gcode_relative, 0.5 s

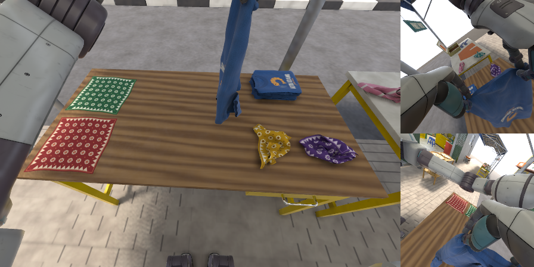R 617 -102 1306, -1 -1 -100, 4 100 -1, 0, tips 22 50 152, 30 69 154, 6 68 153. L 797 -110 1306, 1 0 -100, 5 100 0, 0, tips 23 -51 151, 30 -71 154, 5 -69 153. Base. Head 0 56. Camera 197 0 1407, 56 0 -83, 0 -100 0

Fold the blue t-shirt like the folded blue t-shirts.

G4 P0
